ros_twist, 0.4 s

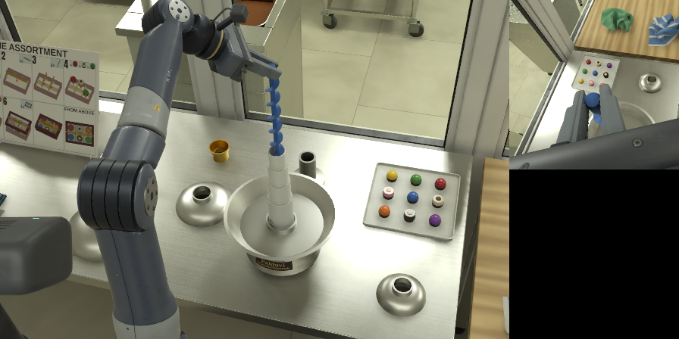R 331 -409 546, -21 -74 -64, -96 27 0, 15. Base. Camera -531 40 1298, 63 -29 -72, -48 -87 -7

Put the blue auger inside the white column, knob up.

twist: {linear: {x: -0.003, y: -0.002, z: -0.204}, angular: {x: 0.00, y: 0.00, z: 0.00}}
gripper: {position: 0.007}
cmd_vel: {linear: {x: 0.000, y: 0.000}, angular: {z: 0.000}}
